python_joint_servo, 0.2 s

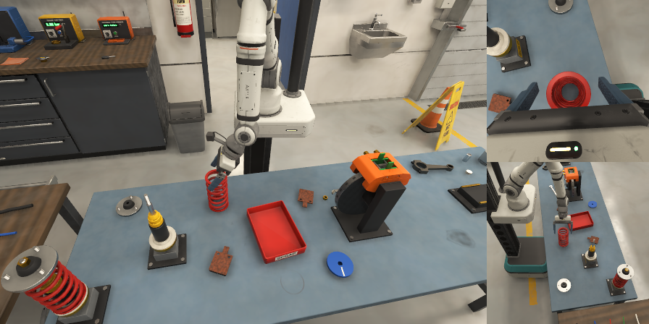R joints 14 35 137 -91 31 -15, 398 -203 909, 0 -53 -85, -100 0 0, 110. Torso joints 583. Base. Camera 1017 -105 1528, -74 1 -67, 1 100 1
arm.servo_j([0.244, 0.611, 2.394, -1.595, 0.545, -0.260])
arm.gripper.move(0.110)
torso.move(0.583)
base.move(0.000, 0.000, 0.000)

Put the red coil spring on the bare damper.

arm.servo_j([0.244, 0.656, 2.387, -1.659, 0.547, -0.185])
